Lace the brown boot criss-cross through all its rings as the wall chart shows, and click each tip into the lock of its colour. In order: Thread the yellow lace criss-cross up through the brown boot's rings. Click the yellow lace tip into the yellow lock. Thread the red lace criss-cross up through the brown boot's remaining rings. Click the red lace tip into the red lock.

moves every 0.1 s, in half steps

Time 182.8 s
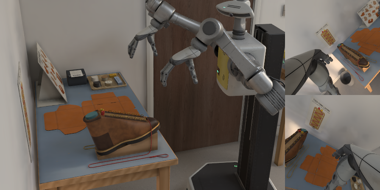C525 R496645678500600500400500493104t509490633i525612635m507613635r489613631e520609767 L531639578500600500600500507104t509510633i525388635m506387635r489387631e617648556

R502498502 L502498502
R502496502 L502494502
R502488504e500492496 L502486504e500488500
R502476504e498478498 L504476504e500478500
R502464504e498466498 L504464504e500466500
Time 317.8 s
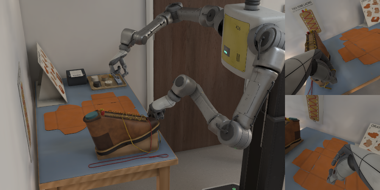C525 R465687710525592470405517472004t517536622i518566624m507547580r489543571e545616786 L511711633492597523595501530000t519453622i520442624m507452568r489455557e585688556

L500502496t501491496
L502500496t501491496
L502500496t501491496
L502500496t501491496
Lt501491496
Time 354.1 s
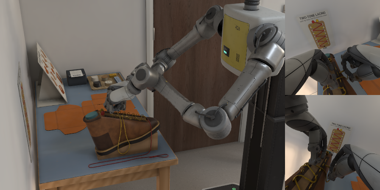C525 R461688618474584453413458473000t518544623i520557624m507547573r489545564e526671731 L464685607485593533596505528004t517464622i519435624m507453580r489456571e563668545

Rt499505498
Rt499505498
Rt499505498
R504498496t499505498
R506496490500502502500t499505498
R508496484t499505498 L502502500
R508498482t499505498 L502506502502500500500
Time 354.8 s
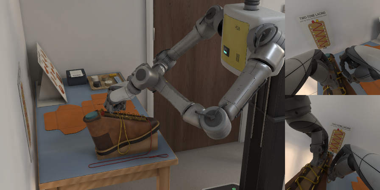C525 R462688616473584453413458473000t518544623i520557624m507547573r489545564e526672729 L464685607485593533596505528004t517464622i519435624m507453580r489456571e563668545

R508498482t499505498 L502510502502500498500
R508498484t499505498 L502510502
R506498490t499505498 L502508504
Rt499505498 L502508504
Rt499505498 L500506504
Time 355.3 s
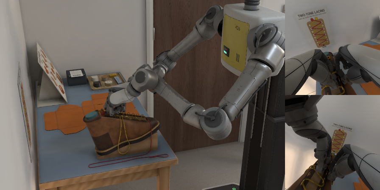C525 R463688613473584453413458473000t518544623i520557624m507547573r489545564e526673726 L464688607486593533596504528004t517464622i519435624m507453580r489456571e564669546

Rt499505498
Rt499505498 L502500500500500498500
Rt499505498
Rt499505498 Li499499501
Rt499505498 Lt500499500
Rt499505498 Lt501496500i500503501
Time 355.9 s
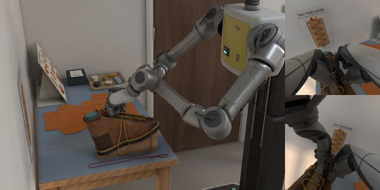C525 R463688613473584453413458473000t518544623i520557624m507547573r489545564e526673726 L464688608487593533596503528004t517464622i519436623m507453580r489456571e564669547

Rt499505498 Lt501495500i501504500
Rt499505498 Lt501495500i501505500
Rt499505498 Lt501495500i500505500
R502498500t499505498 Lt501495500i500504500
Rt499505498 Lt500499499i500501499
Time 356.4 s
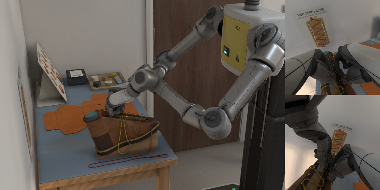C525 R463688613473584453413458473000t518544623i520557624m507547573r489545564e526673726 L464689607487593533596503528000t518458623i519441624m507453580r489456571e564669546

Rt499505498 Lt500496498i501504497m500500499r500500499
Rt499505498 Lt500496498m500500497r500500497
Rt499505498 Lt500495498m500500496
Rt499505498 Lt500496499r500500497
Rt499505498 Lt500496499m500500497r500499497
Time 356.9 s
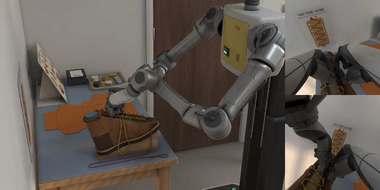C525 R463688613473584453413458473000t518544623i520557624m507547573r489545564e526673726 L464689607487593533596503528000t518457622i520442623m507453576r489456568e564669546

Rt499505498 Lt500495498i500504498m500500497
Rt499504498i500497498 Lt500495498m500500497r500499497
Rt499502499i500499499
Rt500499500i501500500 Lt500494498i501505498m500499497r500499497
Ri500501500 Lt500496498i501503499
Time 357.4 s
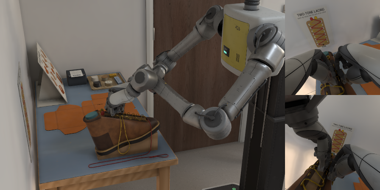C525 R463688613473584453413458473000t518544623i519558624m507547573r489545564e526673726 L464689607487593533596503528000t518457622i519442623m507453573r489455564e564669546

Rt500499500 Lt500497499m500499498
Rt500498500i500502500 Lt500497499i500503499
Rt499496500i499504500m500500502r500499503 Lt500497499
Rt499494500i499507500m500500505r500499505 Lt500496499
Rt499495499m500500505r500499505
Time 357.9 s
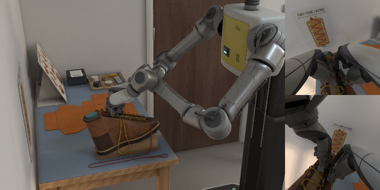C525 R463688613473584453413458473000t518539623i519562624m507547575r489544567e526673726 L464689607487593533596503528000t518457622i519442623m507452570r489454562e564669546

Rm500499503
Rm499500502r500499502
hold
Rm500501501r500500501
R506486506e490488506 L504496496498500500500
R510472512m500500501 L506496492492498498500
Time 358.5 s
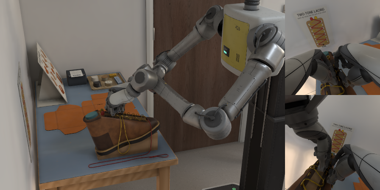C525 R463687613473584453413458473004t517536622i519566624m507547579r489543571e525672727 L464689607487594533596503528000t519456622i519442623m507452570r489454562e564669546

R512470510496502498500i500499500 L508494484492498494500t500496498i501504498
R510482498490504496500 L509494480498500490500
R506492488486504494500 L508494482498500488500t500496498
R504494484486506494500 L504494488492502484500t499496498
R504496486486506494500 L500490494484504482500t499496498
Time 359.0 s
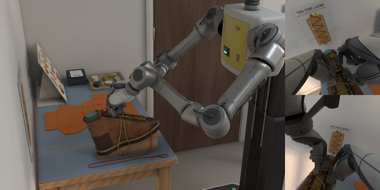C525 R464683612475581447411459480004t517536622i519565624m507547580r489543571e527674726 L466688603496596528596496528000t519456622i520442623m507452570r489454562e561665545

R506498486484506496500 L498488498482504482500t500495498
R506498488486506496500 L498486498481504480500t500494498i501505498m500500499r500500499
R506496488488504496500 L500486498485504478500t500493497i501506497m500500498
R504496492492502498500 L500488496492502482500t500492497i501507497r500499498
L500490492498498486500t500492496
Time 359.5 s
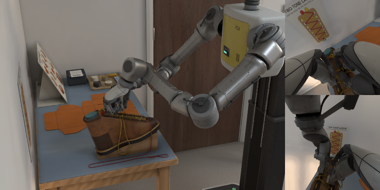C525 R465682609475575439409460488004t517536622i519565624m507547580r489543571e531679722 L465685601513598515595483527000t519456622i520442623m507452569r489454561e551656548

L500492494500498492500t499495498i500505498
Lt499496498i500504498r500500501
L502496500t499496498m500500501r500501501
Lt499496498r500501502
Lt499496498m500500502
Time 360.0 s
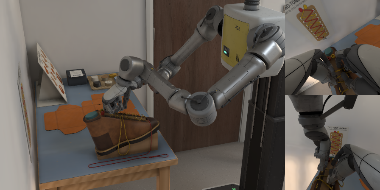C525 R465682608475575439409460488004t517536622i519565624m507547580r489543571e531679722 L465685601517598515594480527000t519456622i519442624m507452569r489454562e550655548

R500504496 Lt499496498
R498512490 Lt499496498
R498516486 Lt499496498
R498514486e496500484 Lt499496498
R498510490 Lt499496498
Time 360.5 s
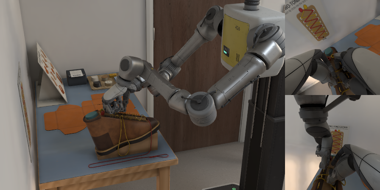C525 R464686606475575439409460488004t517536622i519565624m507547580r489543571e532680720 L465685601516598515594480527000t518456622i519442623m507452570r489454562e550655548

Lt499496498
Lt499496498
Lt499496498
Ri500499499 Lt499496498
Rt500504500i500495499 Lt499496498
Lt499496498
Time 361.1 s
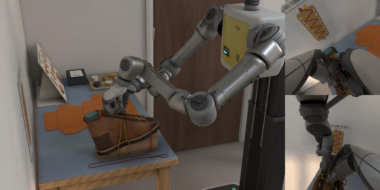C525 R464686605475575439409460488001t518538622i519563623m507547580r489543571e532680719 L465685601516598515594480527000t518457622i519443623m507452570r489454562e550655548

Rt501505500i501495500 Lt499496499
Rt501505500i501496500 Lt499496499
Rt501505500i501496500 Lt499496498
Rt501505500i500495500 Lt499496498
Rt500502499i500498499 Lt499496498
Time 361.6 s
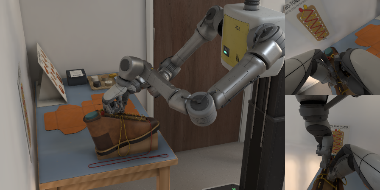C525 R464686605475575439409460488000t518543623i520559624m507547580r489543571e532680719 L465685601516598515594480527000t518456622i519442623m507452570r489454562e550655548

Rt500504498i500496497m500500497r500500498 Lt499496498
Rr500500497 Lt499496498
Rt501506498i501495498m500500496r500500497 Lt499496498
Rt501507498m500500497r500500497 Lt499496499
Rt501507498i501494498m500500497r500500497 Lt499498499i500502499
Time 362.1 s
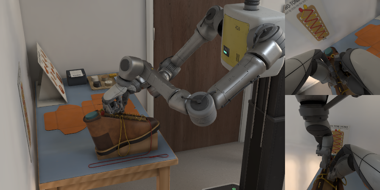C525 R464686606475575439409460488000t518543623i520558624m507547575r489544567e532680719 L465685601516598515594480527000t518456622i519442624m507452570r489454562e550655548

Rt500505498i500496498m500500497r500500497 Lt500501500i500499500
Rt500505498m500500497r500501497
Ri501496498m500500497 Lt500501500i500499500
Rt500505498m500501498r500501498 Lt500503500i500497500m500500502r500501503
Lt499506500i499494500m500502504r500501505
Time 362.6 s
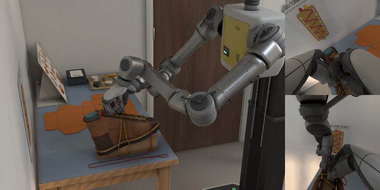C525 R464686605475575439409460488000t518544623i520557624m507548571r489545563e532680719 L465684601516598515594480527000t518459622i519440623m507452571r489455564e550655548

Lm500500504r500501506
Lm500500502r500501505
Lm500500502
Lt500501500i500499500m500500502r500501502
Lm500500502
Lm500500502
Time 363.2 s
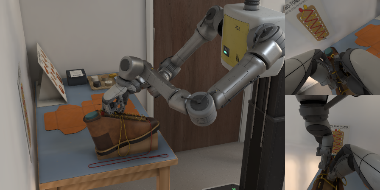C525 R464686605475575439409460488000t518544623i520557624m507548571r489545563e532680719 L465684601516598515594480527004t517464622i519435624m507453576r489457571e550655548

L502490496m500500502
L498478492502500504500m500500502e496486490
R500498500504500500500 L498478488506500510500m499500502
R498498498510500500500 L500490486510498518500m499500502
R494498498518498500500 L502502482515498524500m500500502
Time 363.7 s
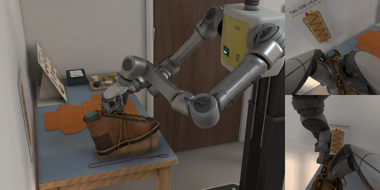C525 R463687606475578442409461486000t518544623i520557624m507548571r489545563e530679719 L464681598507598520595487527004t517464622i519434624m506453579r489457571e552655545

R488496496524496499500 L499506480517498528500
R486496496526496499500 L499506480517498528500
R486498498526496501500 L502506482515498524500
R490498500520498501500 L502504488510498518500
R494496500514498500500 L502502494508500514500
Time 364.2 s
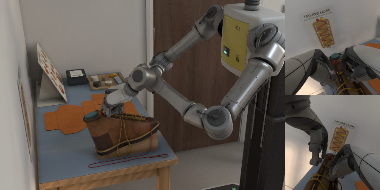C525 R460687605477588458410465476000t518543623i520557624m507548571r489545563e521670716 L463683594488594532596503528004t517464622i519434624m507453580r489457571e564664539

R498496500508498500500 L502500498
L502500500502500504500
hold
hold
R502498500496504498500
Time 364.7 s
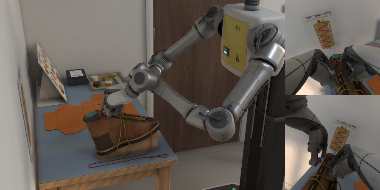C525 R459687606477589460410465475000t518544623i520557624m507548571r489545563e519669716 L462683594485593533596505528004t517464622i519434624m507453580r489457571e566666539

R504498500492506498500
R504498502490506498500 L502504502
R504500502490508498500e510512500 L500508504500500498500
R502500502488508498500 L500510504
R502500500490506498500 L500510504
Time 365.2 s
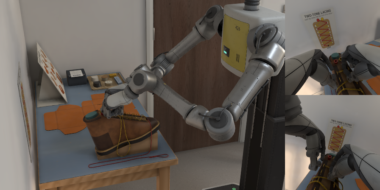C525 R459687605476585454408465484000t518544623i520557624m507548571r489545563e522672715 L462685595486593533596504528004t517464622i519434624m507453580r489457571e566666539

R504498494492504498500 L500512506
R506498488 L500510506502498498500
R508498486
R508498486t500506498r500501500 L502500500500500500500
R506498486
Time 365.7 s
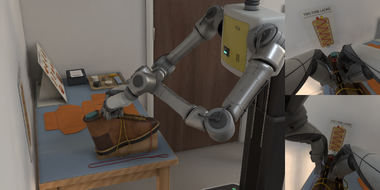C525 R460687602476584452407466486000t518544623i520558624m507548571r489545563e523674712 L462687595487593534596504528004t517464622i519435623m507453580r489457571e566667540

R506498488t500505498
Rt500505497
R504498498
R502498500
Li499500501
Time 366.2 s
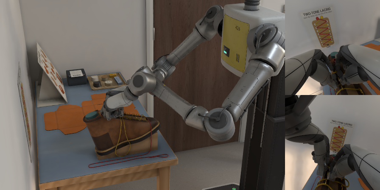C525 R461687601476584452407466486000t518543622i520557624m507548571r489546563e523674711 L462687595487593534596504528004t517464622i519435623m507453580r489457571e566667540

Lt500498500i499501501
Lt501495500i501504500
Li501505500
Lt501495500i501505500
Lt501495500i500505500
Lt501495500i500505500
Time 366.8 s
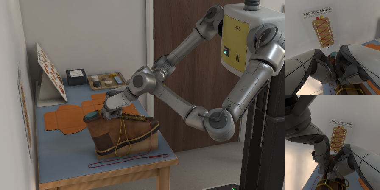C525 R461687601476584452407466486000t518543622i520557624m507548571r489546563e523674711 L462687595487593534596504528000t518458623i519441624m507453580r489457571e566667540

Lt500498499i500502499
Lt500496498i501504497m500500498r500500498
Lm500500497r500500497
Lt501494498i501505498m500500496r500500497
Lt500494498m500500496r500499497
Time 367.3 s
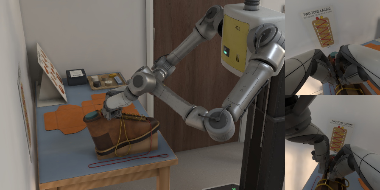C525 R461687601476584452407466486000t518543622i520557624m507548571r489546563e523674711 L462687595487593534596504528000t519456622i520443623m507453577r489457568e566667540

Rt500504498i500498499 Lt500495498
Rt500501500i500499500 Lt500494498m500500498r500499498
Rt500499500i500501500 Lt501493498i501505498m500500498r500499498
Lt501492497i501506497m500500497r500499498
Rt500499500i500501500 Lt501492496i501508496r500499498
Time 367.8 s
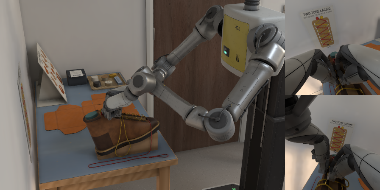C525 R461687601476584452407466486000t518543622i520558624m507548571r489546563e523674711 L462687595487593534596504528000t519456623i520443624m507453573r489455565e566667540

Rt500497500i500503500m500500502r500499502 Lt501491496m500499497r500499498
Rt499494500i499505500 Lt501494498i501505498r500499497
Rt499492500i499506500m500499505r500499505 Lt500495498i501504498r500500498
Rt499493500m500499505r500499505 Lt500495498
Rt499495500m500500505r500499505 Lt500495498r500500501
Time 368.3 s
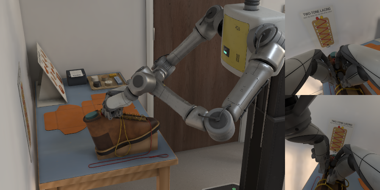C525 R461687601476584452407466486003t517536622i519564624m507547576r489544568e523674711 L462687595487593534596504528000t519456623i520443624m507452570r489454561e566667540

Lt500495498r500500501
Rm500500502r500500502
R502496502m500500502r500500501
R506484510t500501500 L504496498494498500500
R511468524500500498500 L506496494490498500500
